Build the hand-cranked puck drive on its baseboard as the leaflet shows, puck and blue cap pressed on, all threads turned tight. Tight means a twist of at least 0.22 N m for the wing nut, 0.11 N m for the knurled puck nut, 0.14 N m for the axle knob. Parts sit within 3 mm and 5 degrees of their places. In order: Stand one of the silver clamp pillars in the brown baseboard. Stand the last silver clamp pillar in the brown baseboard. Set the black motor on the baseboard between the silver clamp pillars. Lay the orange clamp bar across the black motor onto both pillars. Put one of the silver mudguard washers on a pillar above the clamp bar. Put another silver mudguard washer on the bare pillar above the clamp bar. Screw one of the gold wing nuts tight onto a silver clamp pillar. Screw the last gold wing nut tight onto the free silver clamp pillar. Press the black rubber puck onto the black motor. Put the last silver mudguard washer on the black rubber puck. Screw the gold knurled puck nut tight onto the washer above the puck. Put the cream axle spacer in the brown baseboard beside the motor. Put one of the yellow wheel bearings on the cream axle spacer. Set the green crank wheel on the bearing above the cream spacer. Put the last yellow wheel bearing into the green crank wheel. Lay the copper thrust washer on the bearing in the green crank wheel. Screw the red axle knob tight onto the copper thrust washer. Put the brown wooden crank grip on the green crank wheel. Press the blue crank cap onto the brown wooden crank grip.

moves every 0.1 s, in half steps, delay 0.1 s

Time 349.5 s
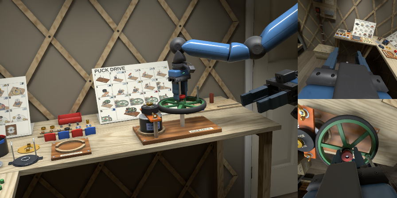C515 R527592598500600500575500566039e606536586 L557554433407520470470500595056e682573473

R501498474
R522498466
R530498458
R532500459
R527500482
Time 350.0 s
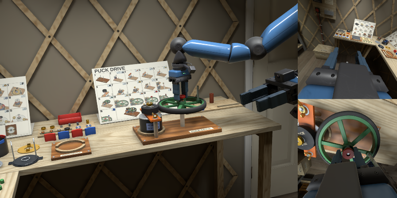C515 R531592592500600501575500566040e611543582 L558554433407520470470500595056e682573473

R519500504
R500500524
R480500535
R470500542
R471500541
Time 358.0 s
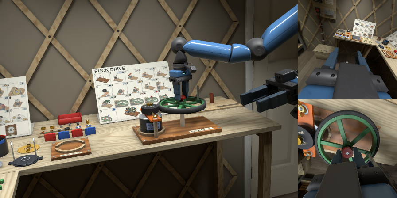C515 R530592594500600500575500566039e609541584 L557554433407520470470500595056e682573473

hold
hold
hold
hold
hold
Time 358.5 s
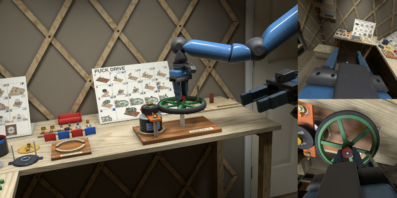C515 R530592594500600500575500566032e609541584 L558554433407520470470500595056e682573473

R500500500500510500500
R500500500500526500500
R500500500500538500500
R500500500500542500500
R500500500500498500500
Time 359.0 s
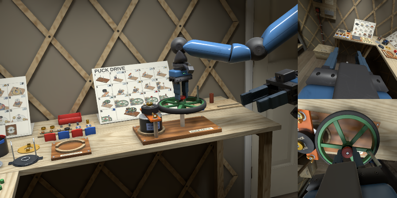C515 R530592594500600500584500554033e609541584 L558554433407520470470500595056e682573473

hold
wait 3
R500500500500500500516
hold
hold
hold
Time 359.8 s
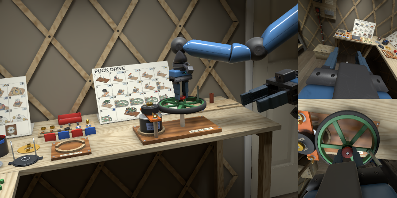C515 R530592594500600500584500555036e609541584 L558554433407520470470500595056e682573473

hold
hold
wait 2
R500480500500500500492
R502462501
R508456513500496500500
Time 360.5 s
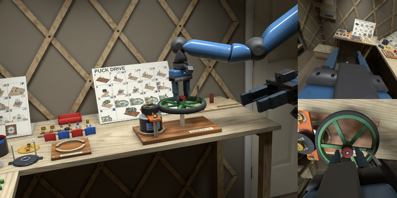C515 R530589594500600500584500555048e609540584 L558554433407520470470500595056e682573473

R518464527500492500500
R529482550500486500500
R539500569500480500500
R545514581498478499500
R546522584498478499500
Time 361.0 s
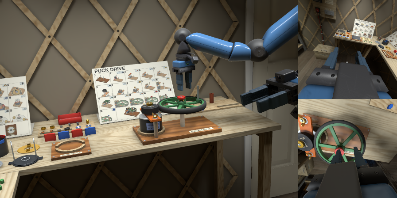C515 R537584606499600500576501565040e614545590 L558554433407520470470500595056e682573473

R545528581501476498500
R547532580501476498500
R543536577500478500500
R541542573500480500500
R537550565502482501500
